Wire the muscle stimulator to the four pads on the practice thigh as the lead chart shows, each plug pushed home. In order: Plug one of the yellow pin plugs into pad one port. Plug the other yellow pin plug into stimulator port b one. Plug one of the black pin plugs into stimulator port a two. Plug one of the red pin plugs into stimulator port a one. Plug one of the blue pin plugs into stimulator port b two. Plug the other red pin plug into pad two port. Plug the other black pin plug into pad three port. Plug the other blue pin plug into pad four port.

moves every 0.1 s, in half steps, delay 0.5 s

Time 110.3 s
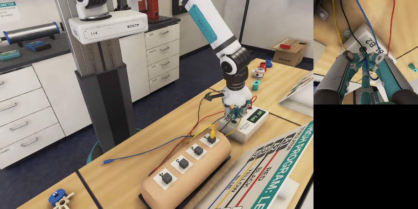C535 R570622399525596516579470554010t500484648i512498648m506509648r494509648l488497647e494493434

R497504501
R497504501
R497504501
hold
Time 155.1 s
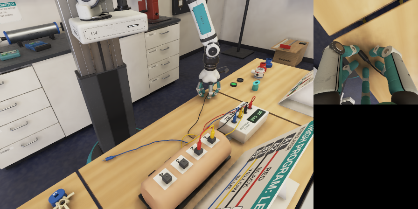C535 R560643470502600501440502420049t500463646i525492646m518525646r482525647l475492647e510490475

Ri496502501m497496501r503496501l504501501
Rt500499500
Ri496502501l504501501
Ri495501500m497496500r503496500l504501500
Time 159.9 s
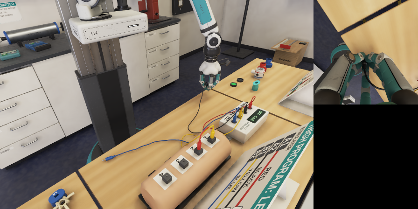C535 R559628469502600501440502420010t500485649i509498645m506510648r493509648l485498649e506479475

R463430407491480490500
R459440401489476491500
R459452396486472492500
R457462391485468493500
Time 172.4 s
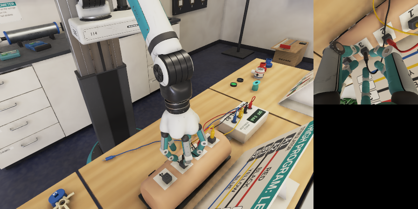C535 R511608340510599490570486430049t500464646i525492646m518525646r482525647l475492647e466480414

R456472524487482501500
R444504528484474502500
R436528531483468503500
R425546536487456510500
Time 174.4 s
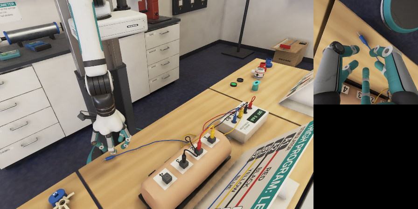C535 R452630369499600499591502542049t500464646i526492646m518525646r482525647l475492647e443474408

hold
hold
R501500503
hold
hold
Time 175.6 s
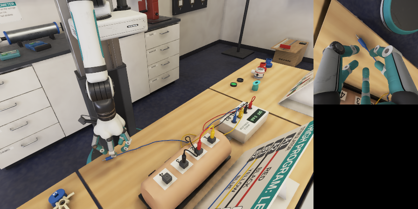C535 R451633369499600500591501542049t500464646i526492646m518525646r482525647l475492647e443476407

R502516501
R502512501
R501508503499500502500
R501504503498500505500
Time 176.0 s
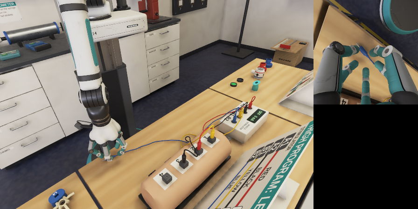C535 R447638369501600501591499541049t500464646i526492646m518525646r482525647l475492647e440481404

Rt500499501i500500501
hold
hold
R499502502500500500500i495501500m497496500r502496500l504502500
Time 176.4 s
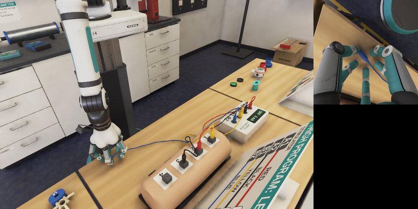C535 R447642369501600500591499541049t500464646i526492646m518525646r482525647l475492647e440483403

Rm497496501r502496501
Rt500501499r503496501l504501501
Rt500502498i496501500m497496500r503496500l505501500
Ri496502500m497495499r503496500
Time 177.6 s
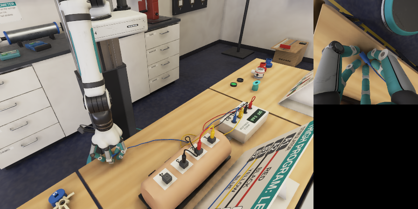C535 R447643369498600499591502541036t500465645i517495647m513517647r488517647l483494648e442484403

hold
Rr498502501
Rl507500497
Ri493501497
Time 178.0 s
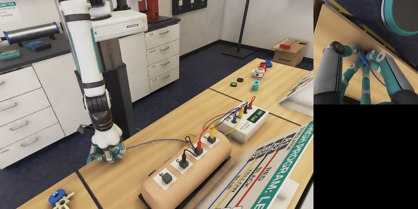C535 R447643369498600499591502540033t500463647i513496647m512516647r491514646l488497647e442484403

R499496502
R499490502
R499476502
R497462501
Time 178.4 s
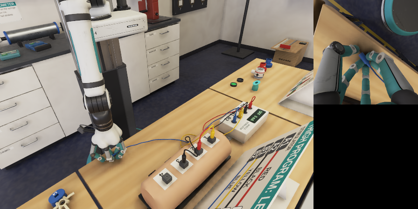C535 R447643369498600499591502541036t500463647i513496648m512516647r488516646l489498646e442484403

R497456501
R499456502
R499468502
R499486502
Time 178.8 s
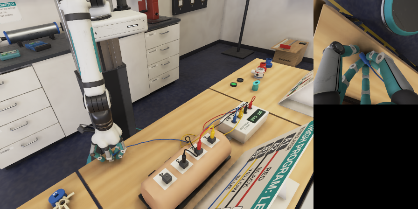C535 R447640369498600499591502541036t500463647i513496648m512516647r488517647l489498647e441482404

hold
hold
R499498502
hold
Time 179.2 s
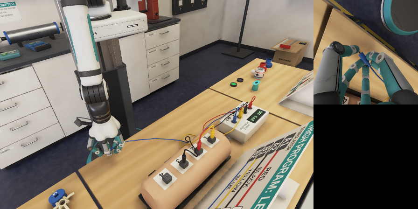C535 R447632369498600499591502541036t500463647i513496648m512516647r488517647l489498647e441474407

Rt500505503m497496500r503496500
Rt500508501
Rt500508501
Rt500509501m497496500r503496500
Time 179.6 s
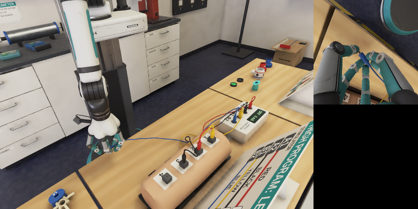C535 R447632369498600499591502541036t500463647i513496648m512516647r488517647l489498647e441474407

Rt500509500m497496500r503496500
Rt500509500
Rt500509500m497496500r503496500
hold
hold
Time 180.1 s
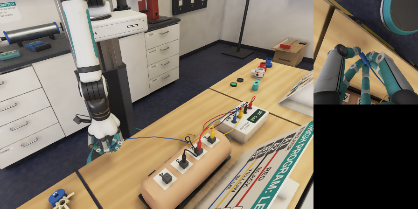C535 R447632369498600499591502541025t500470649i513497648m509513647r491513647l489498647e441474408

hold
hold
Rt500516495r503494497
Rt500521491
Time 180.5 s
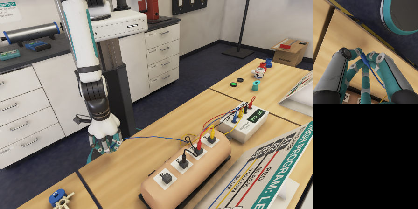C535 R447632369498600499591502541020t500473652i513498648m508512649r493511648l489498647e441474408

hold
Rt500507496i491501496l508503496
Rt500504497i490501495m497496497r504492495l508503495
Rt500503498
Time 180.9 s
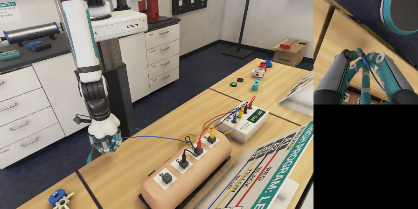C535 R447632369498600499591502541017t500476652i513498648m508511649r493511649l489498647e441474408

Rt500503498m497496498r504493495
hold
hold
Rt500507499m495492495r505491494
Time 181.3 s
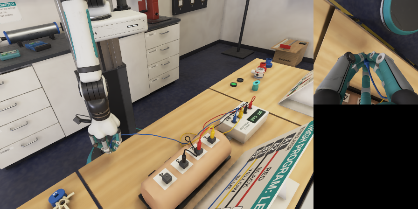C535 R447632369498600499591502541010t500486648i513498648m507511649r494510648l490497647e441474408

Rt500508499
Rr504490494
Rt500511496
Rt500515493
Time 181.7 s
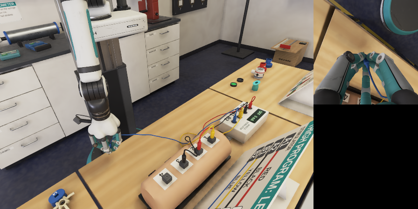C535 R447632369498600499591502541009t500485648i513498648m507510649r494509647l490497646e441474408

Rt500518490
hold
hold
Rt500506496
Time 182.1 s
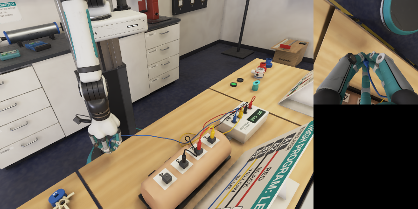C535 R447632369498600499591502541007t500486650i513498648m506509648r494508647l489497646e441474408

Rt500506495
Rr503491495
Rt500512492
Rt500517490
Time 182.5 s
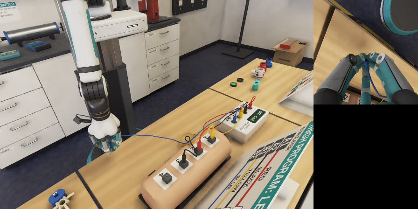C535 R447632369498600499591502541007t500488649i513499648m507511648r494509647l489498646e441474408

R499494502l508503495
R500476500500502500500
R506454496498504499500
R522436481493510497500
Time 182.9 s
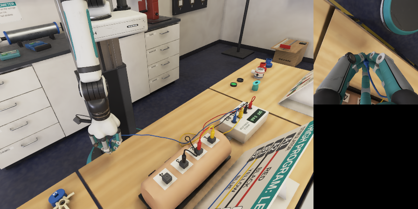C535 R447632369498600499591502541008t500487648i513498648m506510648r494509647l490497646e441474408

R541432468489518495500
R561440453484530491500
R575450439482542486500
R583456432485550480500
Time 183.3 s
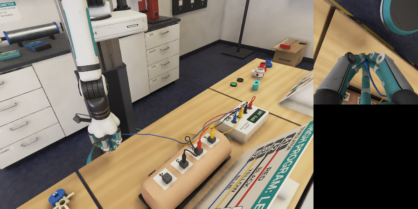C535 R448628369498600499592502539008t500488648i513499648m506511648r494509647l490498646e441470410

R583456432488556477500
R582456434493560477500
R582456434497560477500
R577460436503554477500
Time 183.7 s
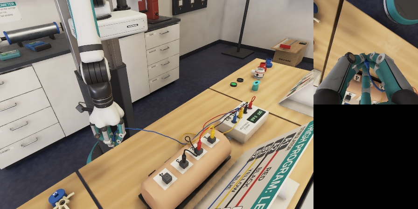C535 R461614358504599487598499517008t500488648i513499648m506511648r494510647l490498646e445463415

R568464441511544481500
R557472451515532485500
R546478461516522488500
R535490472515516491500
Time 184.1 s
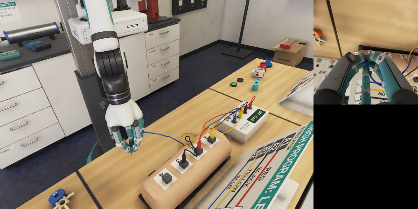C535 R480604342512597478595483473008t500488648i513499648m506511648r494510647l490498646e450464417

R526504476513512495500
R515520485508508497500
R508528492503504497500
R503518497
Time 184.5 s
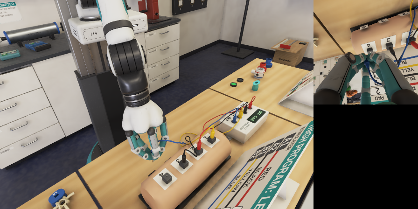C535 R492599332517597483583477449008t500488647i513499648m506511648r494510647l490498646e454471413

hold
hold
hold
hold
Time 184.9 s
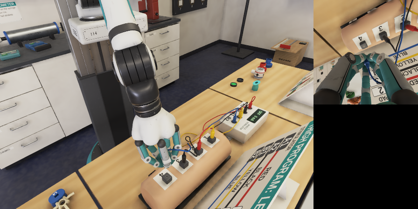C535 R498602327519598490577479440008t500488647i513499648m506511648r494510647l490498646e456479410

hold
R497510503499500497500
R496520505499500493500
R496520505499500493500
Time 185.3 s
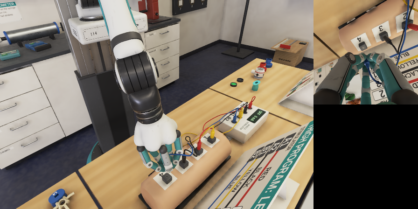C535 R498603327519598490577479440008t500488647i513499648m506511648r494510647l490498646e456480409

R495514502498500495500
R497510503
R499506502
R499506502
R499506502
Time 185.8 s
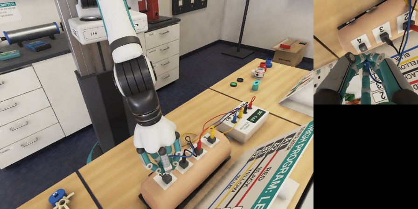C535 R498606327522597489577476440008t500488647i513499648m506511648r494510647l490498646e455481408

R497504501
R497504501
R497506501
R499506502
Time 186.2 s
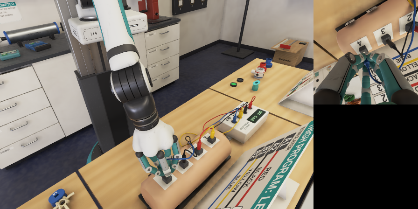C535 R498608328524597489576474440008t500488647i513499648m506511648r494510647l490498646e455482408

hold
R499504502
hold
hold
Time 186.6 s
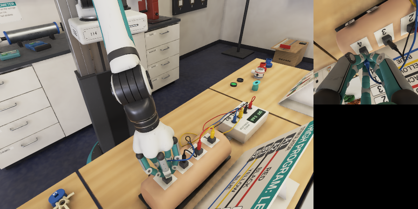C535 R498609328524596489576474440008t500488647i513499648m506511648r494510647l490499646e455483408

hold
R497502501t500505499
R497506501t500508498
R497506503t500512496
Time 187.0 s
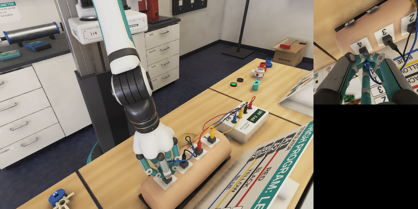C535 R498610328524596489576474440008t500489647i513499648m506511648r494510647l490498646e455483407

R497508503t500516493
R497510501t500518490
R498510499t500520487
R503510499
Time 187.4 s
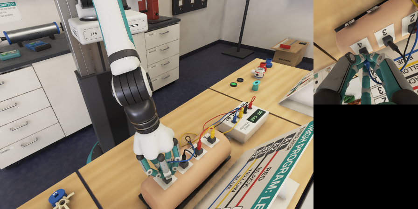C535 R498610327524596489576474440008t500488649i513499648m506511648r494509647l490498646e455484407

hold
R501508503
hold
R499506502
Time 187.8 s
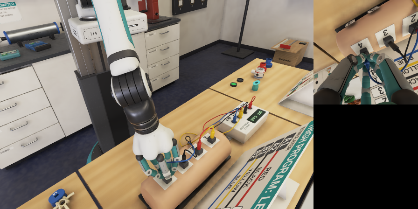C535 R497611327524596488576474440008t500490649i513500648m507512649r494511647l489499646e455484407

hold
hold
Rt500489499i508497500m504506500r495507500l492497500
Rm505507500
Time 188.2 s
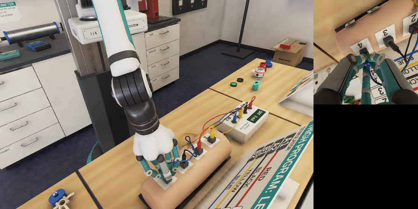C535 R498611327524597489576474440008t500491648i513501647m507512649r494511648l490499646e455484407

Rt500489499
Rt500486500i508497501r495506501l492497500
Rt500494500i503497500m502501499r497502500l494497501
Rt500498500i501496499l496497501
Rt500503500i499497499l499498501
Rm501500499r500499499
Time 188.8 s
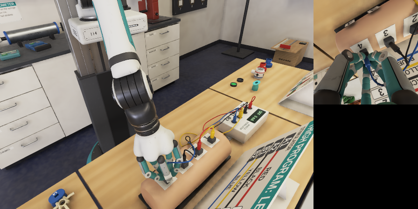C535 R498612327524597489576474440023t500481646i519498647m510517649r490517647l483497645e455485407

hold
Rt500501500
Ri500499500
hold
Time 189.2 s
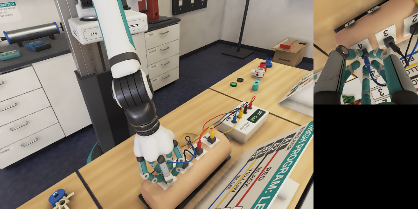C535 R498612327524596489576474440030t500476646i522494647m512518648r487519647l478494646e455484407

hold
R500488504501500507500
R500478504502500514500
R500474504503500517500
R498474504504500515500
R499482502502500510500
hold
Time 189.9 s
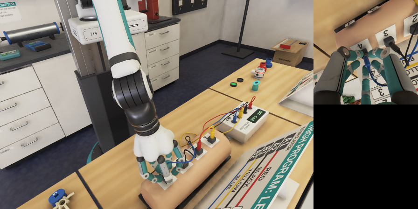C535 R498611328522597489577476440028t500478646i522493647m513518647r487518646l479494646e456484407

hold
hold
hold
Rt500512501i492503500m495493500r505493500l508502500
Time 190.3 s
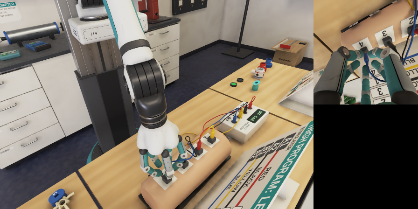C535 R498607328511599491579486440028t500478646i522493647m513518647r487518646l479494646e458483409

hold
Rt500513499i492503500m495493500r505493500l508502500
Rt500508498i492502499m495493499r505493499l508502499
Ri491503498m495492498r505493498l508503499
Rr505493498l508502499
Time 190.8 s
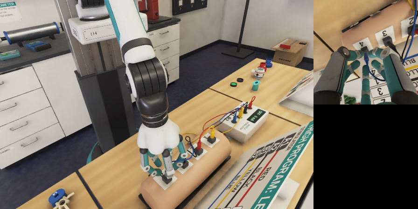C535 R498607328511599491579486440021t500483647i519494647m511516647r489515647l481494647e458483409

Rm493490495r506492497
Rm493489494r506492497
Rm492488493r507490495
Rm491486490r509488492
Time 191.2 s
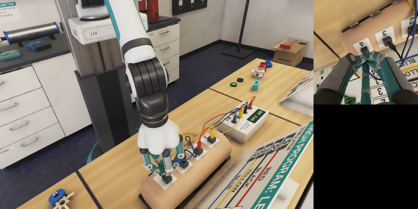C535 R498607328511599491579486440006t500491647i512496647m507510647r493510647l488496647e458483409

Rm490486489r509488490
Rr508490492
Rt500506497m498498498r502498497
R497504503t500510494m497497496r502499497
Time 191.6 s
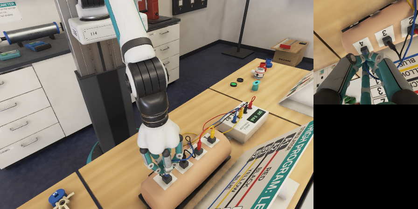C535 R498606328511599491579486440003t500490648i511496648m506507648r494507648l489496648e458483409

R497508503t500514492m496497496
R497510501t500508496m495494494r504495495
R499514502t500506497m493490492r506491493
R499516502t500506497m492487492r508488492
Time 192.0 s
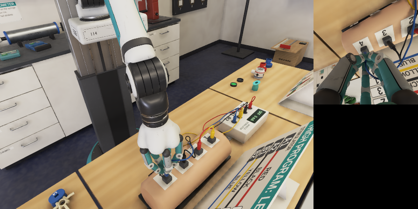C535 R498606328511599491579486440003t500490648i511496648m505507647r495507647l489495648e458483409

R499518502
R497520503
R496522505
R497516503
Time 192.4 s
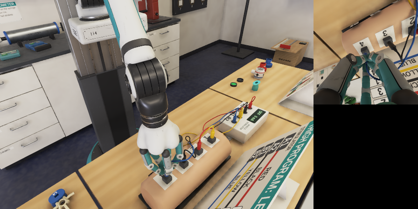C535 R498607328511599491579486440003t500492646i511497648m505509646r494509646l489497648e458484409

R497518501t500504498m496495498r503494499
Rt500506496m495492496r504491497
R499518502t500508495m493489494r504491497
R498518504t500510494m492488493r505488494
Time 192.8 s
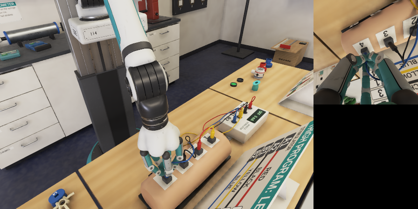C535 R498608328511599491579486440003t500491647i511497648m506508647r495508646l489497648e458485408

R498516505t500513493m492487492r507486492
R496512505t500514493m491486490r508485490
R496506505
R496502505
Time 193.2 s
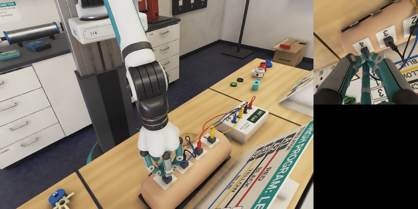C535 R498608328511599491579486440003t500491646i511497648m506508647r495508648l489496648e458485408

R496498505
R496498505
hold
hold
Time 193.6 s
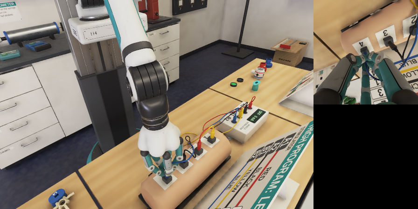C535 R498608328511599491579486440002t500491647i512496648m505508647r495507648l489496649e458485408

hold
Rt500489500i508497501m505507501r495507501l492498501
hold
Rt500489500l492498501
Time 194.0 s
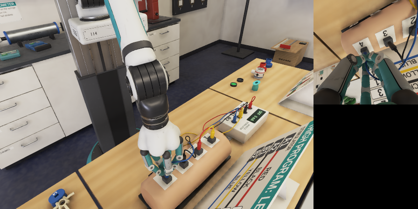C535 R498608328511599491579486440002t500491647i512496648m505508647r495507648l489496649e458484408

Rt500488498i508497500m505507500r495507500l492497500
Rt500487499i508497500m505507500r495507500l492497500
Rt500484500i507498500m505507500r495507500l492497500
Ri503499498m505507499r495507499l496499498
Rm505506499r495507499
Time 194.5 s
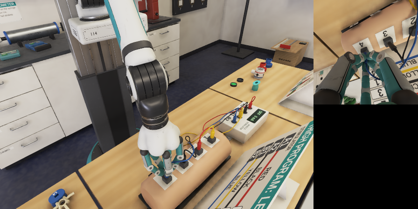C535 R498608328511599492579486440015t500483647i517494648m508512648r491512648l483495649e458484408

Rm504505499l501500498
hold
hold
hold
